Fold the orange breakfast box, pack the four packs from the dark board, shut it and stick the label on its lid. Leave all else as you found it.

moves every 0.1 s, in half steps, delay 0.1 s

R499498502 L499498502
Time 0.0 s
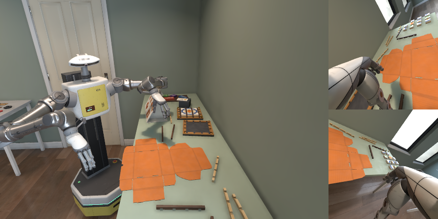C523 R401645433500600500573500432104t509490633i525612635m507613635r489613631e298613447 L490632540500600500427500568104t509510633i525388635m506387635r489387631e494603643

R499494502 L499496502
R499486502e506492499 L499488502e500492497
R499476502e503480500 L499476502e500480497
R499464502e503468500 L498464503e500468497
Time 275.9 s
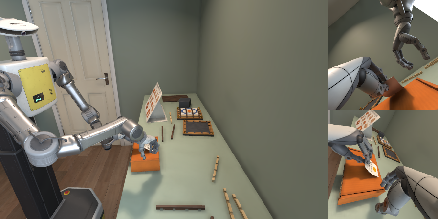C523 R476654457499600500558501581048t513519634i525583635m506583635r488584631e387597391 L464654487579561501439579499000t517457633i526446635m506445635r489451630e359640559

R497510591493480503500 L480526501500500517500t493484494
R497512598492478504500 L484526501499500519500t493484494
R497514591493480503500 L487524501499500519500t493484494
R496522568496484502500 L489518502501500516500t493484494
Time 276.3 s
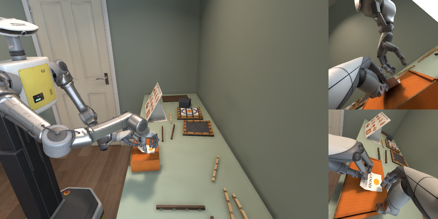C523 R475657476497600495545506589048t513519634i525583635m506583635r488584631e395596407 L460661487570572500428570499000t517457633i526446635m506445636r489451630e354642558

R496536537 L494508501t493484494
R496542512 Lt493484494r500501500
R496536502 Lt493484494r500502499
R498522499 L498498499t493484494
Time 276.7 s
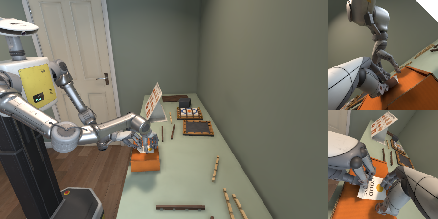C523 R475664481497600494541507591047t513519634i525582635m506582635r488584631e396599414 L459662487567574501426567500000t517457633i526446635m506445635r489450631e354642557

Lt493484494i497510496
Lt493484494m500506498
Ri500502501m500502501 Lt493484494
Ri500503501m500503501 Lt493484494
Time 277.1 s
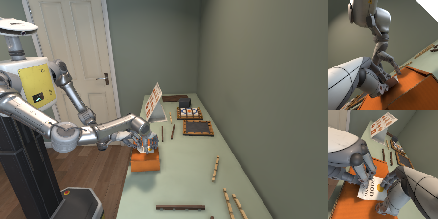C523 R475664482498600495541505591046t513519634i525581635m506581635r488584631e396599414 L459662487567574501426567500000t517457633i526446635m507445636r489451630e354642557

Lt496491497i498506498m500503499r500501499
Ri500504501m500504501 Lt500499500i500501500m500500499r500501500
Lt500501500i500499500m500499500r500499500
Ri500505502 Lr500499500
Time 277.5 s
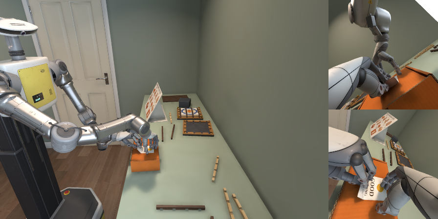C523 R475664482498600495541505591047t513519634i525581635m506582635r488584631e395599414 L459662487567574501426567500000t517458634i526445636m507444636r489451631e354642557

Lt500501500i500499500m499499500r500498500
Rm500504501 Lt500502500i500499500m499498500
Ri500505501 Lt499505500i500495499m500495499r500495500
Ri500506500 Lt498511500i500487500m500489499r500491500
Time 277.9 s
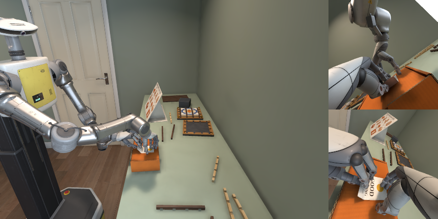C523 R475664482498600495541505591048t513519634i525582636m506584635r488584631e395599414 L459662487567574501426567500000t517459634i526444636m506443636r489448631e354642557

Rm500502501 Lt498512500i500489500r500486501
Lt498510500i499493500r500490500
Lt499507500i499499500r500492500
Lr500496500
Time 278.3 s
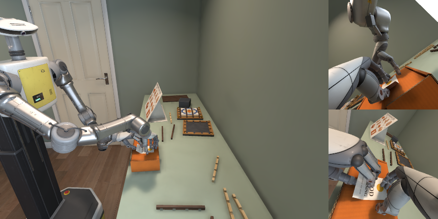C523 R475664481498600495541505591048t513519634i525582636m507584635r488584631e395599414 L459662487567574501426567500022t515470634i525432635m506432635r489435631e354642557

L490494503500498500500
Ri500506500 L478490499500494500500e493502493
Rm500502502 L466484496499492502500
L456478493499494504500t500502500
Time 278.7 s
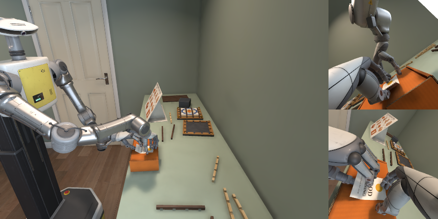C523 R475664482498600495541505591048t513519634i525583635m507583635r488584631e395599414 L457662487567574502426567498025t515474634i525432635m506432635r489432631e353642557

L446470493500496507500
Rm499504502 L435462495500498510500t500498500
L430458499500500514500t500498500
Ri499504501 L437460509500502517500t500498500e467510506
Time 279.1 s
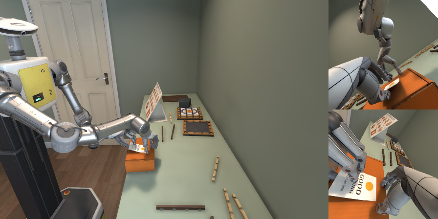C523 R475664482498600496541505591049t513519634i525585635m507583636r488584631e395599414 L444655486562578503422562496024t515473634i525432635m506432635r489432631e344645555

L448466532500506517500t500498500e483504534
L459472564502512518500t500498500e488500570
R498506496i500503501m500502501 L469476596502516521500t500498500e485494597
R496492495i500502501 L472478615502520521500t500498500e486484617
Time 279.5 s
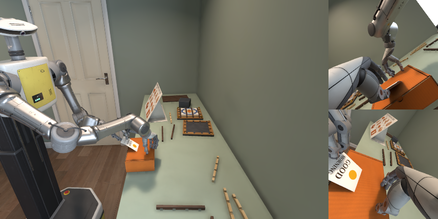C523 R475664481498600495541505591050t513519634i525585636m506584636r488584631e395599414 L435649497551586499414551502022t515470634i525433635m506432635r489432631e340645567

R485484494 L474478619502522521500e489472630
R465484495i500499500 L476478618502522521500e491460633
R450492494i500497499m500498499 L476478603502518518500e497452623
R452504495i500497499 L479482578502514514500e498456596
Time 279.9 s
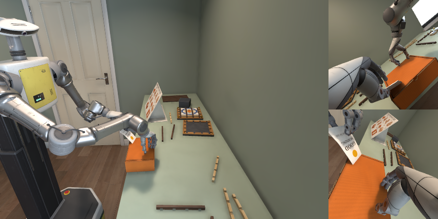C523 R470662480497600494542507591051t513518634i525585636m506585636r488584631e393600408 L430645521538592493409538517021t515469634i525433635m506432635r489432631e337638594

R467512499i500498499m500498499 L485490548501510508500
R484522498 L494496523501504506500
R494514498
R495492497
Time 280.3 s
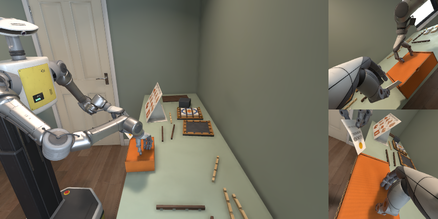C523 R466664481498600494542506591048t513518634i525583635m506582635r488584631e390602406 L428644527533594492408534521021t515469634i525433635m506432635r489432631e336634602

R483482496
R463482496 L498498499t500501500
R449494496
R449504496
